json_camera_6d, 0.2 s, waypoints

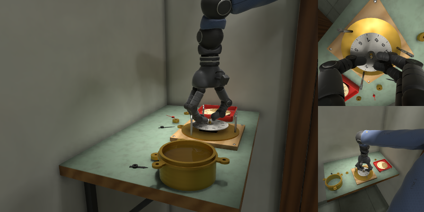R 162 47 776, 3 97 24, -94 11 -33, 20, tips 0 -22 158, 15 22 161, -15 17 160. Base. Camera 279, -3 -97 -23
{"arm": {"position": [0.162, 0.047, 0.776], "rotation": [0.349, 0.211, -0.913, -0.937, 0.110, -0.332], "gripper": 0.020, "thumb": [0.000, -0.022, 0.158], "index": [0.015, 0.022, 0.161], "middle": [-0.015, 0.017, 0.160]}, "base": [0.000, 0.000, 0.000]}

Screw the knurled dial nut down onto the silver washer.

{"arm": {"position": [0.161, 0.030, 0.772], "rotation": [0.349, 0.211, -0.913, -0.937, 0.111, -0.332], "gripper": 0.021, "thumb": [0.000, -0.023, 0.158], "index": [0.015, 0.021, 0.160], "middle": [-0.015, 0.021, 0.160]}, "base": [0.000, 0.000, 0.000]}
